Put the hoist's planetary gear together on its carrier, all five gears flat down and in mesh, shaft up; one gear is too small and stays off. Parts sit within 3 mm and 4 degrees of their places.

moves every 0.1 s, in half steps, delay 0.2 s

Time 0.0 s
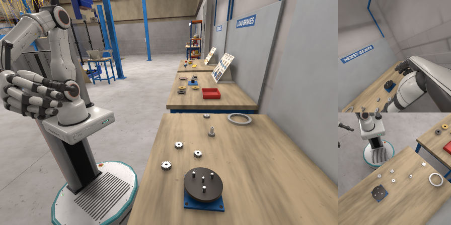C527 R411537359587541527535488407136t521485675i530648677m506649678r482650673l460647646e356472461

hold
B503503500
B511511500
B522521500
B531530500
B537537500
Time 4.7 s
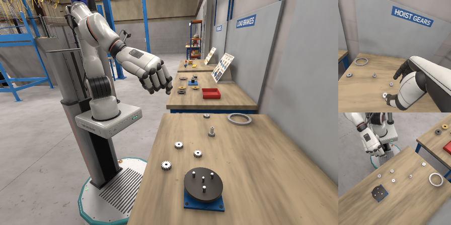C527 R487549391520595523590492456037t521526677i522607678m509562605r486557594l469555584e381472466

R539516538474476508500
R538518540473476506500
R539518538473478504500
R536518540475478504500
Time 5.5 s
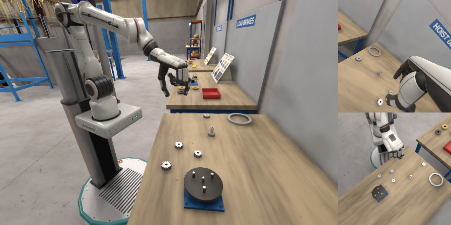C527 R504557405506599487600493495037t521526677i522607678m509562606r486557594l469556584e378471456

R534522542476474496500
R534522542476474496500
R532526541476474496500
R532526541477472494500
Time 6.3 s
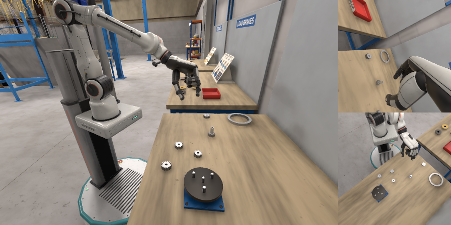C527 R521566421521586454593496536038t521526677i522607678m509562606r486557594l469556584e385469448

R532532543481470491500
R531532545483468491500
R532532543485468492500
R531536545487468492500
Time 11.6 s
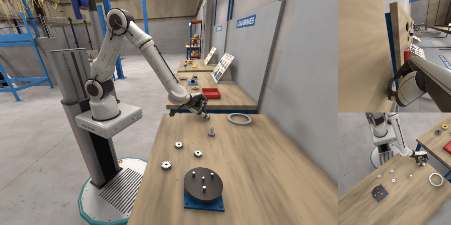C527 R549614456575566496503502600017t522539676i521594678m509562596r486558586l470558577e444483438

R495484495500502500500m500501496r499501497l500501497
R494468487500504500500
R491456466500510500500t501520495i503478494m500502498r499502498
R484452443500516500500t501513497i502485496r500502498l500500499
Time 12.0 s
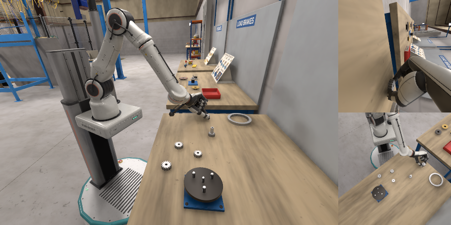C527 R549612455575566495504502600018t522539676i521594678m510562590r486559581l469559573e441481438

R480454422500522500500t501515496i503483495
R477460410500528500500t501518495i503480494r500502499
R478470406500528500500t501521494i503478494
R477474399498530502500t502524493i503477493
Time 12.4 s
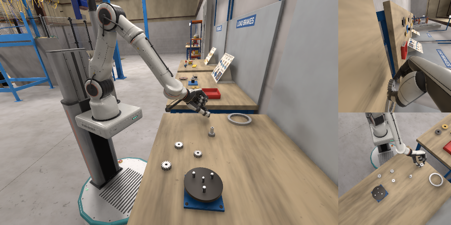C527 R546602442573566486517502598019t522538676i522593678m510564589r486560579l469559572e431476436

R477476397498530502500
R477478399498530500500i504476493
R477480399498532500500
R479484402498532500500
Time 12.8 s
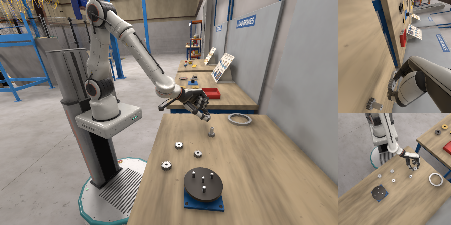C527 R541597419568567470538502592019t522539676i521593678m510564589r486562579l469559572e423474435

R479484400498532500500
R477486399498530502500
R477486397498530502500
R480486396500532500500
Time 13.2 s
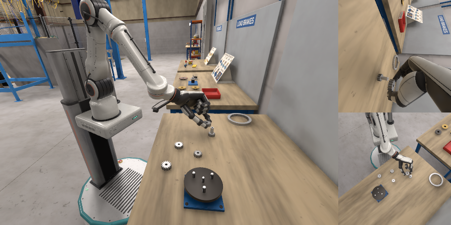C527 R536594397560567456558502581019t522539676i521593678m510564589r486562579l469559572e419473433

R479488398500532500500
R479490398498532500500
R479492398498532500500
R479490398498530500500
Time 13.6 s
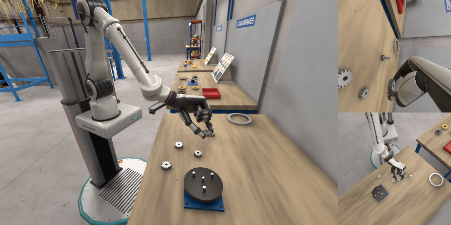C527 R531592373548567444575502566019t522539676i521593678m510564589r486562579l469559572e418473430

R479492398498530502500
R480492396498532502500
R479496398498532500500
R480496396496530499500
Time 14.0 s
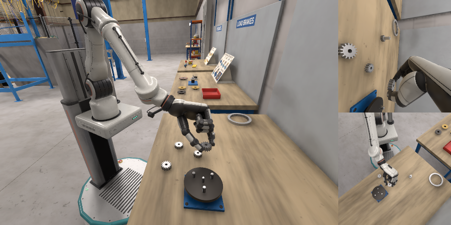C527 R526591351534567435588502548019t522539676i521593678m510564589r486562579l469559572e420475425

R482500406498528500500
R483502412498526500500
R485506429498520500500
R489510452498514500500
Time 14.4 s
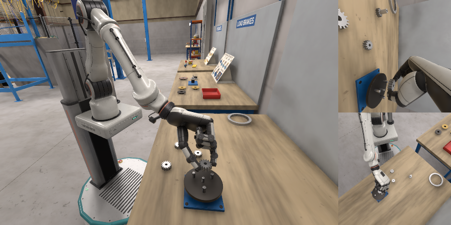C527 R521591329519567429596502528019t522539676i521593678m510564589r486562579l469559572e423478418

R494508475496508499500
R499504492
R500502500
hold
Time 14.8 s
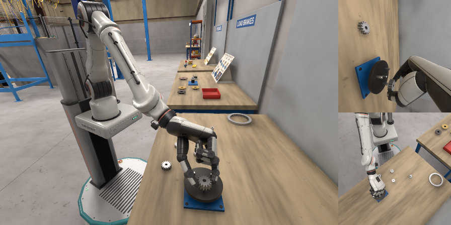C527 R519594319512567427598503519019t522539676i521593678m510564589r486562579l469559572e426480415

hold
hold
hold
hold
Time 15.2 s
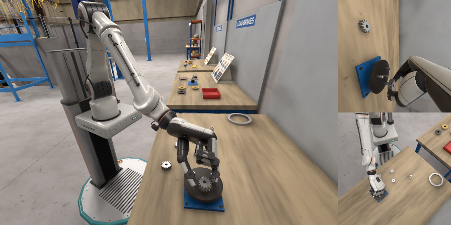C527 R519594319512566426598503519019t522539676i521593678m510564589r486562579l469559572e426480415

hold
R499498504
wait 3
R498498500
R498502500502500500500
R498506500
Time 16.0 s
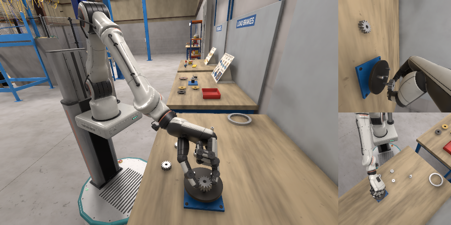C527 R519594319512566426598503519019t522539676i521593678m510564589r486562579l469559572e426480415

R498508502
R498508502
R500508502
R500508502
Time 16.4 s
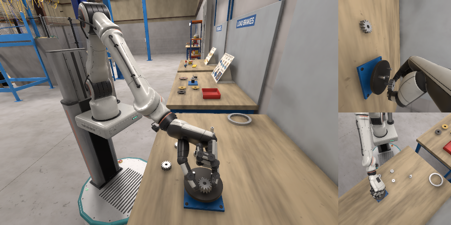C527 R519596319512567427598503519019t522539676i521593678m510564589r486562579l469559572e427481414

R498510502
R498510502
R498510500
R498508500
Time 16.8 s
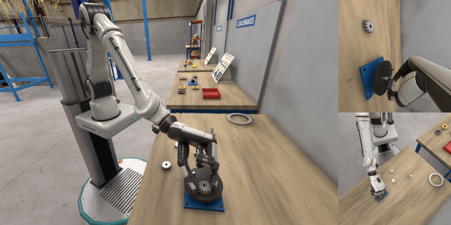C527 R519599319512567427598503519019t522539676i521593678m510564589r486562579l469559572e428482413

R498508502
R498508502
hold
hold
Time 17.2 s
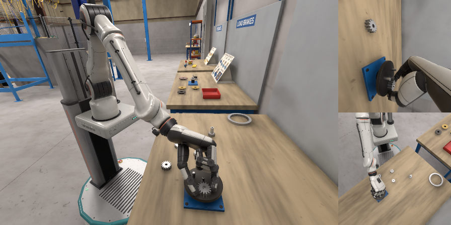C527 R519601319512567427598503519019t522539676i521593678m510564589r486562579l469559572e428482412

Rt502518495i503482495
Rt501506499i501494499
Rt500499500i500501500
Rt500499500i500501500
Rt500499500i500502500
R500498500t500498500i500502500
Rt500496500i500504500
Ri500504500
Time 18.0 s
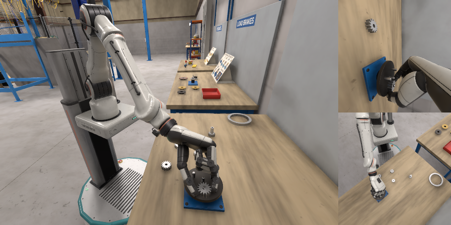C527 R519601319512567427598503519023t522536676i521596678m510564589r486562579l469559572e428482412

R498498502t500498500
R498492502t500498500i501506500m500499503r500499502l500499502
R498478502t500493500i501511500m500499508r500496505l501498505
R495466503i500508500m499499508r500497509l502496506
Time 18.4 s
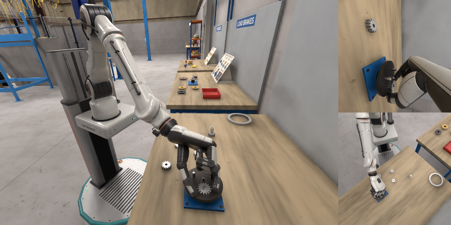C527 R519601319512567427598503519028t521533676i521601678m510564590r486561580l468559573e428482412

R490464511502496500500i500503500m499500509r500500506l501498507
R481470519502492500500m500500508r500499504
R471474528500486500500i500499500m500499507r500500503l500501504
R459482540500478500500r500500503l501500503
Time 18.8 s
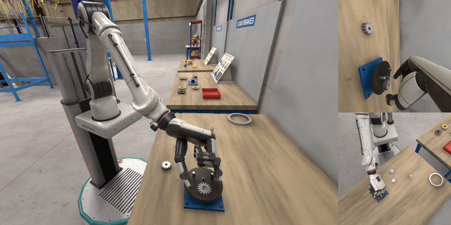C527 R517594322515567428597503522038t521526676i522608678m509563601r486559588l469556581e424479416

R447486555502472500500r500500503
R438494563502468500500r500500503l501500502
R435502569502466502500r500499502l500500501
R435510569504466503500r500499502
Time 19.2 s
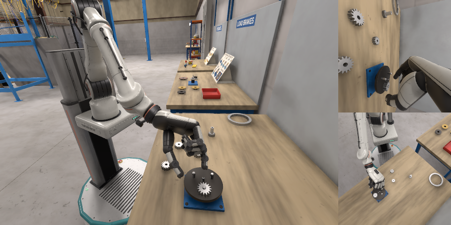C527 R508591333529567432591503541037t522526676i522608678m509561605r486558592l470556584e415474422

R435520569504466503500
R438532563504466503500
R445544556502470502500
R457552544502476502500
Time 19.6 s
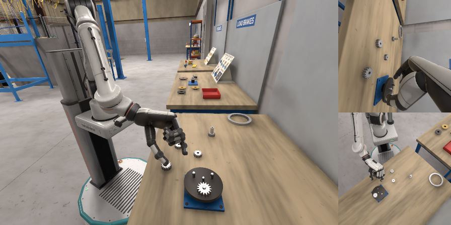C527 R495595349545568442577503563037t522526676i522608678m509561605r486557594l469556584e408472425

R473554528502486502500
R488544512502494502500
R495530505
R498514502502500500500
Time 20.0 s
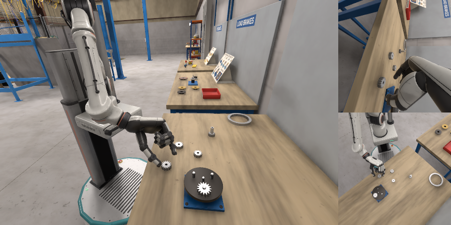C527 R489605356552568448569503572037t522526676i522608678m509561605r486557594l469556584e409474419

hold
R498500500
hold
hold
hold
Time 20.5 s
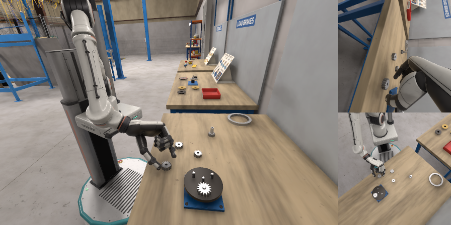C527 R489607356552568449569502572037t522526676i522608678m509561605r486557594l469556584e410475417

R500510502t500504500i500496500
R497522504t500505500i500495500
R498526502t500505500i500495500
R498524502t500504500i500495500
R500518502t500504500i500495500
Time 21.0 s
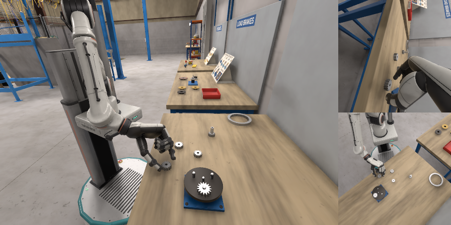C527 R489611356552569449569502572031t522530676i522603678m509561605r486557594l469556584e412476414

R500510500i500495500
R498504500t500503500i500495500
R498504500500500502500t500503500i500495500
Rt500503500i500494500
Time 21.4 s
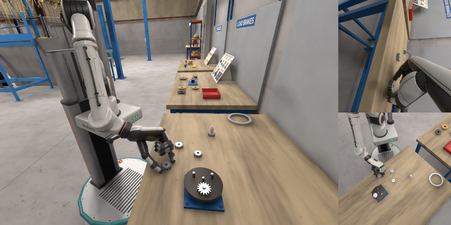C527 R489613356552568449569502573025t522534676i521600678m509561605r486557594l469556584e412477412

Rt500499500i501493500
Ri501492499
R500502498500500502500i501491499
Ri501491499
Ri501496499
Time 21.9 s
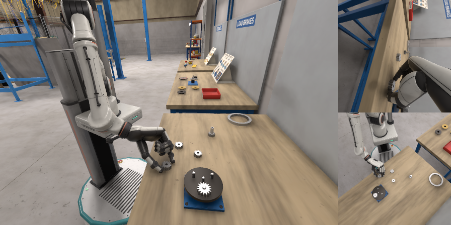C527 R489613356552568449569502573024t521534676i520597679m509561605r486557594l469556584e412477412

R498504500t501509499i502490498m500501499r500500498l501500499
Rt501519496i503480495m500500496r500500496l501500496
Rt502525494i505473492m500500495r500500496
Rm500500495r500500496l501501496
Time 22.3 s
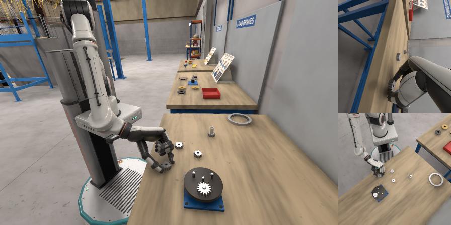C527 R489613356552568449568502573019t522538676i521594678m509562603r486557592l470556583e413478412

Rt501523494i504474492m500500495r500500496l501501496
Rm500500496r500500496
R498500502m500500496r500501496l500501497
R498486500t502523494m500500496r500501496l500501497
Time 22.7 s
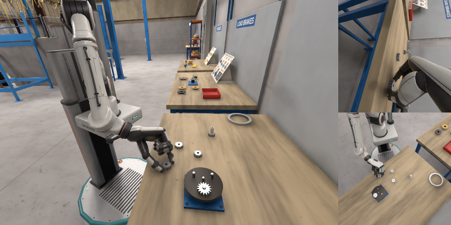C527 R489613356552568449568502573018t521538676i521593678m509562597r486557587l470557578e413478412

R502470498500496502500m500500496r499501496l500501497
R512450490500488500500t502521494i504477493m500500496r499501497l500501497
R523442483500480500500t501514497i503483496m500501496r499501497
R532446475500474500500t501516496i503482495r500502498l500501498
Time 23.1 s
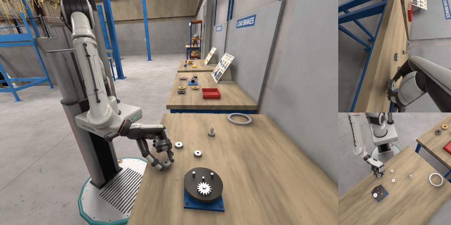C527 R490608355554569451566502575018t522538676i521593678m509562592r486558582l470558574e411476415

R539454470500468500500t501519495i503479494m500502498
R542464466500466500500t501522494i503477493r500502499
R544468464500464500500t502524493i504474491m500501500r499502499
R541476468500464498500i504474492
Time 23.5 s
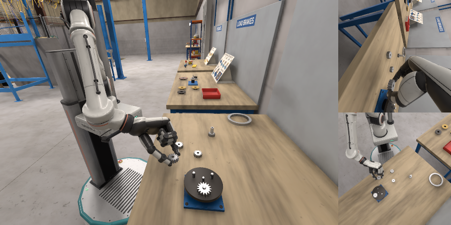C527 R498598350563569464547503588019t522538676i521593678m509564588r486560580l469559572e414479410

R542478466500466498500i504475492
R541482468500466498500
R541484470500468498500
R541488470500468498500
